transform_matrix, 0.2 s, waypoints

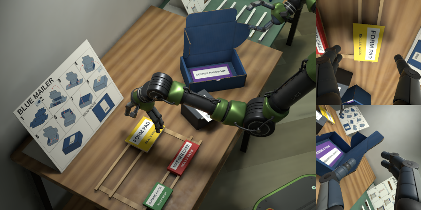R 648 13 239, 38 92 -8, 52 -14 84, 59, tips 0 -39 145, 12 37 146, -12 38 146. L 489 608 106, 0 0 -100, 87 50 0, 125, tips 0 72 145, 12 -70 146, -12 -70 147. Base. Camera -458 1082 1444, 56 -32 -76, -50 -87 0
right matrix: -0.766 0.515 0.384 0.648 0.364 -0.144 0.920 0.013 0.529 0.845 -0.077 0.239; gripper: 0.059; thumb: 0.000 -0.039 0.145; index: 0.012 0.037 0.146; middle: -0.012 0.038 0.146
left matrix: -0.501 0.866 0.001 0.489 0.866 0.501 -0.002 0.608 -0.003 0.000 -1.000 0.106; gripper: 0.125; thumb: 0.000 0.072 0.145; index: 0.012 -0.070 0.146; middle: -0.012 -0.070 0.147
base: 0.000 0.000 0.000

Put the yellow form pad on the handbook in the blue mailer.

right matrix: -0.766 0.516 0.384 0.648 0.364 -0.145 0.920 0.014 0.530 0.844 -0.076 0.239; gripper: 0.060
left matrix: -0.501 0.866 0.001 0.489 0.866 0.501 -0.002 0.606 -0.003 0.000 -1.000 0.093; gripper: 0.124; thumb: 0.000 0.071 0.145
